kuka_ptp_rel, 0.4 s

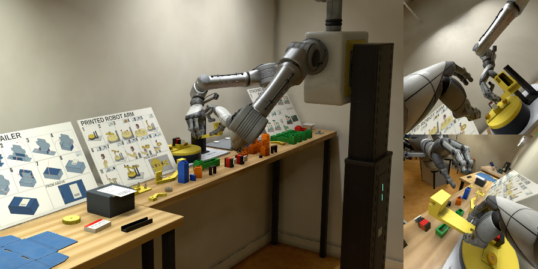R joints 70 12 -64 60 108 -66 -45, 609 138 130, -28 5 -96, -14 99 9, 26, tips 15 29 134, 25 71 135, 6 71 135, -11 47 60. L joints 3 61 -52 122 -76 -47 112, 503 217 204, 83 -15 -55, -51 22 -83, 73, tips 11 -7 134, 26 -96 135, 7 -95 135, -11 -43 71. Torso joints 813. Base. Camera -758 2057 604, 57 -80 -20, -82 -58 0

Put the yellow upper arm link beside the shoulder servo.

R: PTP_REL {A1 -0.54, A2 2.58, A3 -1.17, A4 5.55, A5 -3.21, A6 8.71, A7 14.66}
R: GRIP(11.2)
L: PTP_REL {A1 0.31, A2 -6.96, A3 -1.64, A4 -5.08, A5 -13.82, A6 -5.67, A7 4.77}
L: GRIP(72.9)
